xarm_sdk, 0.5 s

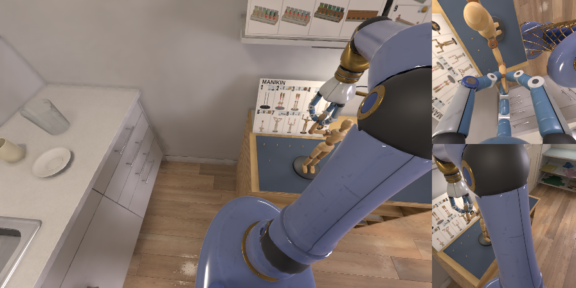R 444 -164 363, -7 -2 -100, -64 77 3, 9, tips 0 -13 146, 11 6 146, -11 7 146. Base. Camera 12 157 790, 57 5 -82, 9 -100 0
arm.set_servo_cartesian([444.1, -163.5, 363.1, 178.4, -4.0, -140.2])
arm.set_gripper_position(55)
arm.move_thumb(0.0, -12.6, 146.0)
arm.move_index(11.0, 6.4, 146.0)
arm.move_middle(-10.6, 6.7, 145.9)
base.move(0.0, 0.0, 0.0)

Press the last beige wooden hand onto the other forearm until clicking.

arm.set_gripper_position(124)
arm.move_thumb(0.0, -20.1, 146.1)
arm.move_index(17.4, 10.1, 146.2)
arm.move_middle(-17.3, 10.5, 146.2)
base.move(0.0, 0.3, 0.0)
